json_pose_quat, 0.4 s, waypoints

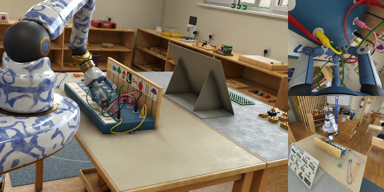R 493 147 810, 14 -68 -72, 13 -70 70, 5, tips 0 -11 131, 10 5 132, -9 4 132. Base. Camera -364 -764 1244, 73 62 -30, 67 -73 12
{"arm": {"position": [0.493, 0.147, 0.810], "rotation": [0.374, 0.922, 0.089, 0.039], "gripper": 0.005, "thumb": [0.000, -0.011, 0.131], "index": [0.010, 0.005, 0.132], "middle": [-0.009, 0.004, 0.132]}, "base": [0.000, 0.000, 0.000]}

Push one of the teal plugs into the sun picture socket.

{"arm": {"position": [0.491, 0.157, 0.831], "gripper": 0.027, "thumb": [0.000, -0.021, 0.133], "index": [0.019, 0.011, 0.132], "middle": [-0.018, 0.010, 0.133]}}
